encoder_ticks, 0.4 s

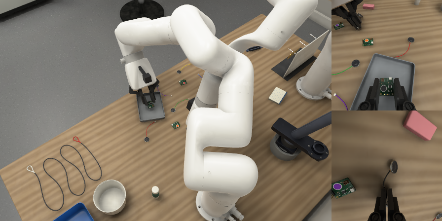R joints 58 28 8 120 2 20 -111, 276 184 830, 2 22 -98, 8 97 22, 2. L joints -130 -63 127 77 31 106 153, 494 209 849, -67 24 -70, 34 94 0, 24. Camera 17 617 1696, 38 -41 -83, -72 -69 1
2710,2367,2142,3411,2065,2281,780,2,574,1329,3495,2924,2402,3253,3791,24

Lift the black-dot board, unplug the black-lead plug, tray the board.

2724,2378,2127,3383,2050,2323,795,0,564,1329,3522,2933,2396,3223,3802,0
